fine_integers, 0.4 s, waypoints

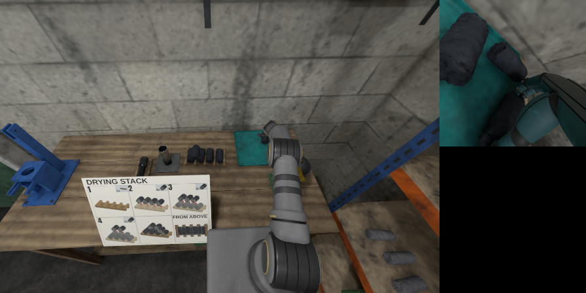R 624 -222 28, -21 -24 -95, 75 -66 0, 81, tips 11 -13 102, 18 80 105, 3 81 105. Base. Head -3 50. Camera 17 155 761, 64 -3 -77, -5 -100 0
62405,-22177,2811,27054,12246,-4446,8060,1141,-1285,10191,1793,8042,10465,322,8059,10529,0,0,0,-509,8717

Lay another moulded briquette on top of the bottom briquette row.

62418,-21965,4639,27123,12441,-4294,6489,1125,323,10474,1784,6530,10556,419,6775,10460,20,19,3,-497,8712
